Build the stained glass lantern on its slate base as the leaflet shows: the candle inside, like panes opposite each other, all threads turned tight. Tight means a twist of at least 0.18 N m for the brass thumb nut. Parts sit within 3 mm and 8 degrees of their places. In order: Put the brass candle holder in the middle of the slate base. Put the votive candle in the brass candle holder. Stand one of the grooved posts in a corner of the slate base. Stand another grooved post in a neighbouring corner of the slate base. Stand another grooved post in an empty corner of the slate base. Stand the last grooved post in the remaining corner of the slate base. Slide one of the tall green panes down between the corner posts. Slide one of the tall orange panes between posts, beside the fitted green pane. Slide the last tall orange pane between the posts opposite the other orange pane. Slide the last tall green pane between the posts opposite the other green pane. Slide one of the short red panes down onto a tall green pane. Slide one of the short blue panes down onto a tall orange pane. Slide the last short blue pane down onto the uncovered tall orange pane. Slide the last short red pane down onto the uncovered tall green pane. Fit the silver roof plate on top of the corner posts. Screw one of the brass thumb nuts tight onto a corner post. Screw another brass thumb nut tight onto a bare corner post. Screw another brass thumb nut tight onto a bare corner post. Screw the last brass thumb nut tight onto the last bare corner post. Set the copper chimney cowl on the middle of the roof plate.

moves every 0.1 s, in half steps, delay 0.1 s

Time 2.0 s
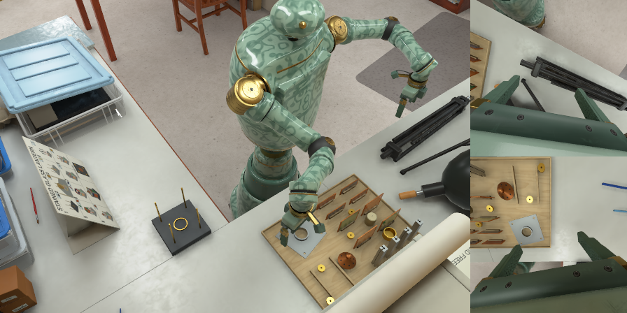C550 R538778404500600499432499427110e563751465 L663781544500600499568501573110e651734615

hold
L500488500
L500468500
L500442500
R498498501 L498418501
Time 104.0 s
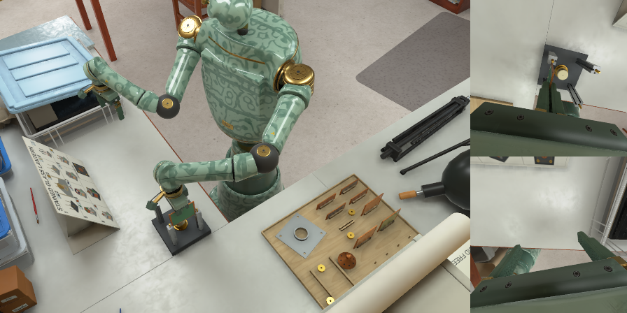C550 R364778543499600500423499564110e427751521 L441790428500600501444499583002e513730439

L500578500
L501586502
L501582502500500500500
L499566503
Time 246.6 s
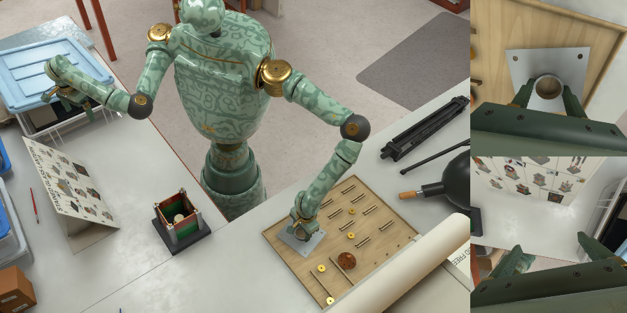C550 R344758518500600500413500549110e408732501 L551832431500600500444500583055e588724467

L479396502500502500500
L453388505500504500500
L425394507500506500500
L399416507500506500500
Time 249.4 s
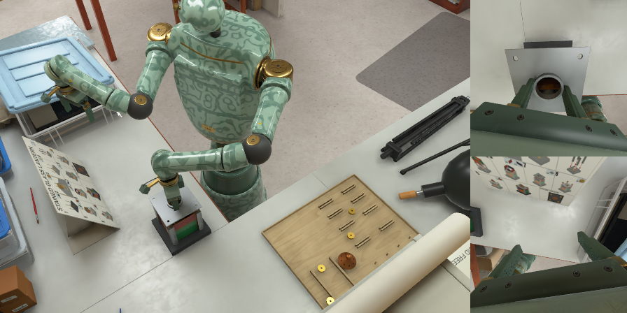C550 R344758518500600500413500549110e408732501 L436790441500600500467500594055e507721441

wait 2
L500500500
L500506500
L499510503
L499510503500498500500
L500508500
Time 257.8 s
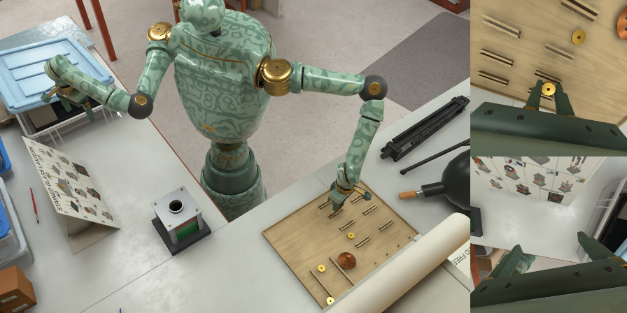C550 R344758518499600500413500549110e408732501 L580822453501600499431500428025e604715498

L369458484501476502500
L369458484500474500500
L371460483500474500500
L371458483501476502500
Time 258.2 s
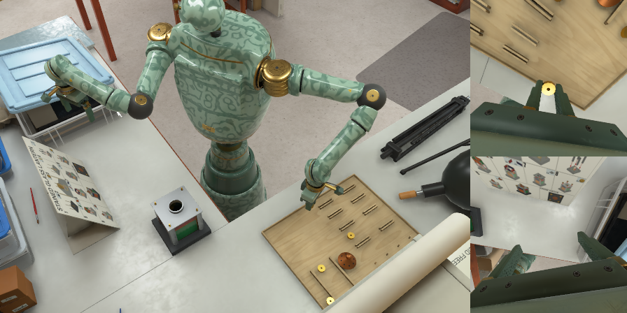C550 R344758518499600500413500549110e408732501 L552813449501600500446500416025e600717486

L371458483499476503500
L371458483498476501500
L372460485500476500500
L372460485501476502500e420504405
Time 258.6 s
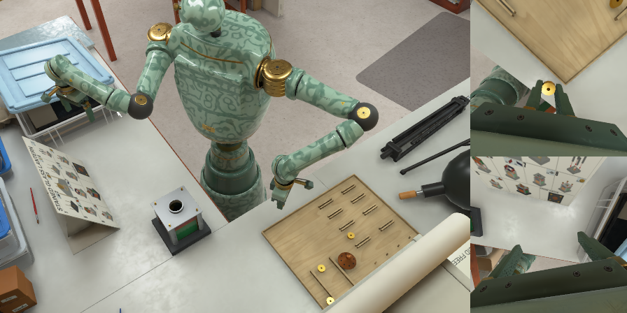C550 R344758518499600500413500549110e408732501 L525804446500600499462499407025e588721467

L372458485501474502500
L372456482500474500500
L372458485500476500500
L372460485500476500500
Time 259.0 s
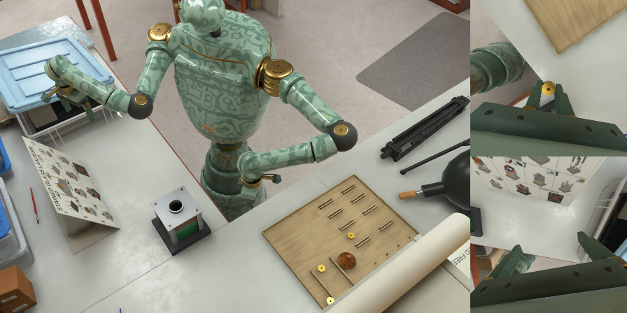C550 R344758518499600500413500549110e408732501 L497795442500600500480500402025e566721449

L374460483499476503500e385492450
L374458483499476503500e387486460
L375458485498476501500
L386466487498478501500
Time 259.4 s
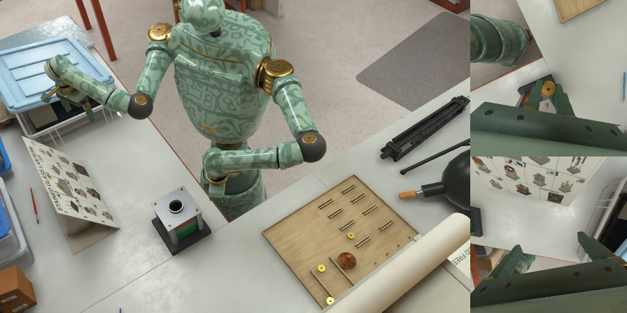C550 R344758518499600500413500549110e408732501 L469786439500600500499500400025e540718440

L403476488499482503500
L442498493499490503500
L478518496498496501500
L498522497
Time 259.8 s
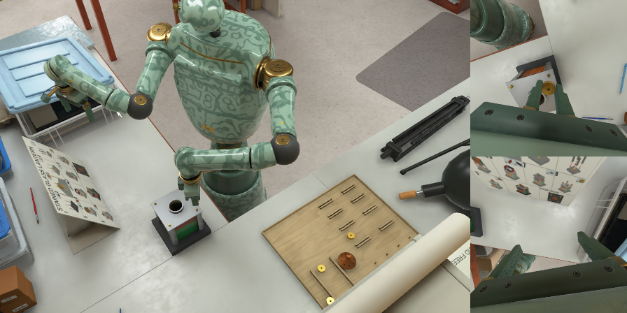C550 R344758518500600500413500549110e408732501 L455785438500600500508500400025e527719439

L502514499
L501506502
L501502502
hold
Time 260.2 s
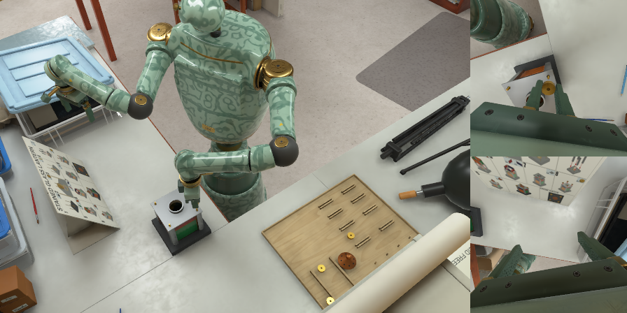C550 R344758518500600500413500549110e408732501 L455787438500600500508500400025e527720439

hold
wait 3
L500514500
L503528501
L503532501
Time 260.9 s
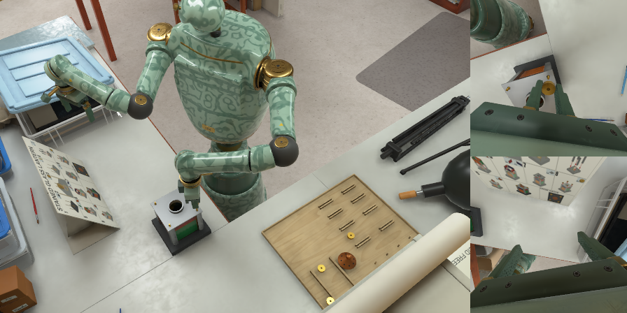C550 R344758518500600500413500549110e408732501 L455789438500600500508500400025e527722439

L501530502
L501524502
L500518500
L500510500
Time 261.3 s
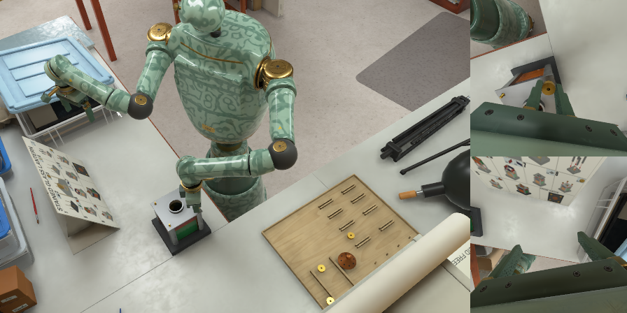C550 R344758518500600500413500549110e408732501 L455795437500600500508500400025e526725439

hold
hold
L501504502
L501510502500504500500
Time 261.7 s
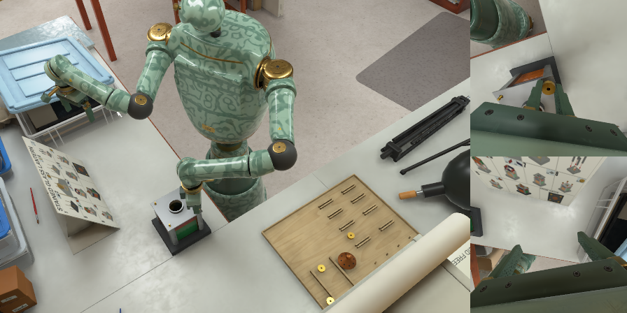C550 R344758518500600500413500549110e408732501 L455797438500600500508500400024e526726439

L500508500500532500500
L500502500500564500500
L500500500500588500500
L499500498500602500500
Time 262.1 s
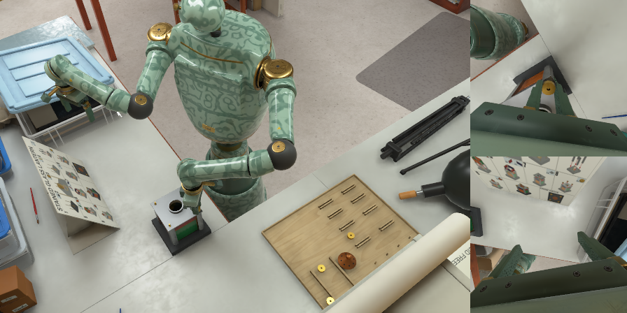C550 R344758518500600500413500549110e408732501 L455798438500600500467500406024e526724439

L499500498500610500500e492474498
L499500498500610500500
L500500500500610500500
L500500500500610500500
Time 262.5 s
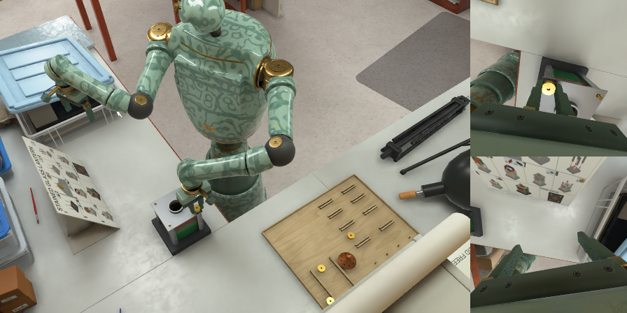C550 R344758518500600500413500549110e408732501 L455798437500600500408500460024e524720439

L500500500500610500500
L500500500500610500500
L500500500500610500500
L500500500500612500500
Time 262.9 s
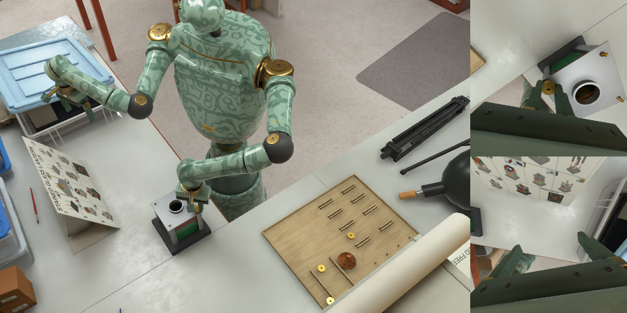C550 R344758518500600500413500549110e408732501 L455798437500600500409500541024e522716439

L500500500500610500500
L500500500500610500500
L500500500500610500500
L500500500500610500500
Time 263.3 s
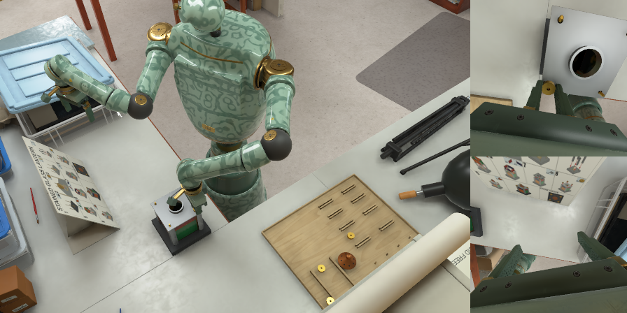C550 R344758518500600500413500549110e408732501 L455798438500600500468500595024e521713439

L501500502500610500500
L501500502500612500500
L501500502500612500500e489482502
L503500501500610500500
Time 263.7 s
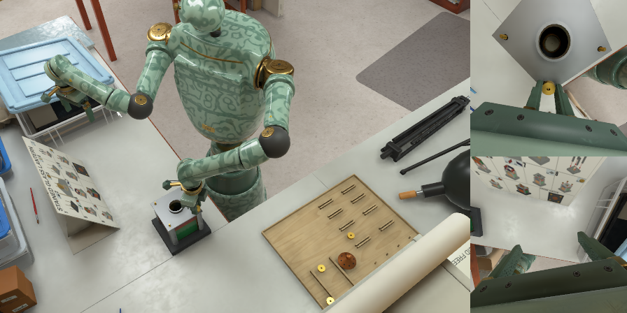C550 R344758518500600500413500549110e408732501 L455798438500600500549500587024e519710439

L503500501500610500500
L503500501500610500500
L503500501500610500500
L502500499500610500500
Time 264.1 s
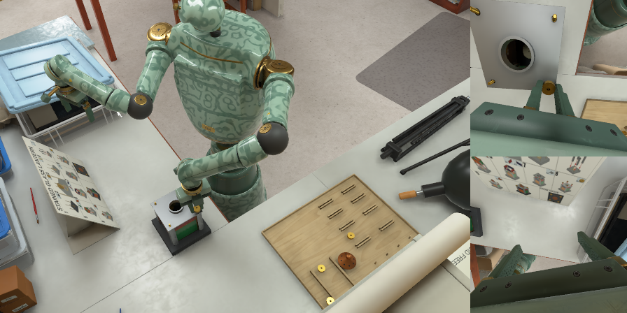C550 R344758518500600500413500549110e408732501 L455798438499600500597501524024e518707440

L502500499500612500500
L502500499500610500500
L502500499500600500500
L502500499500586500500
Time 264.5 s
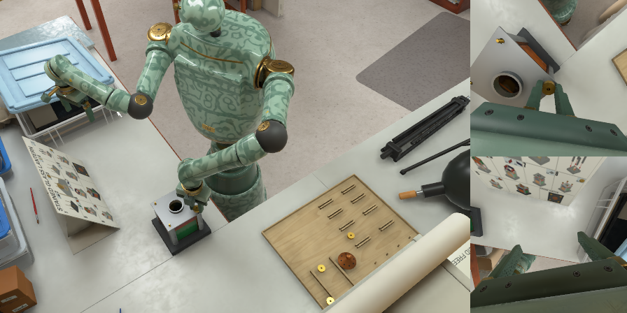C550 R344758518500600500413500549110e408732501 L455798438499600500585501447024e518706440

L502500499500554500500
hold
hold
hold
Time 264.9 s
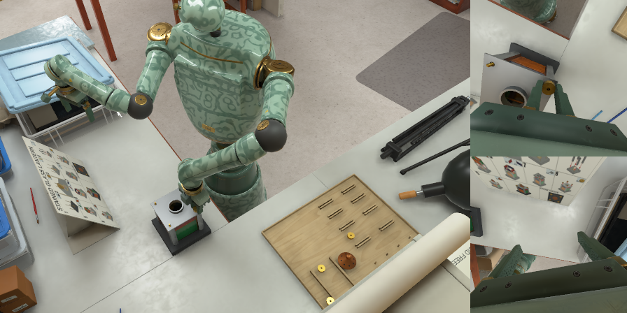C550 R344758518500600500413500549110e408732501 L455798438500600500570501428024e517705440

L502500499500468500514
L502500499500432500500
L500500500500408500500
L498500501500396500500
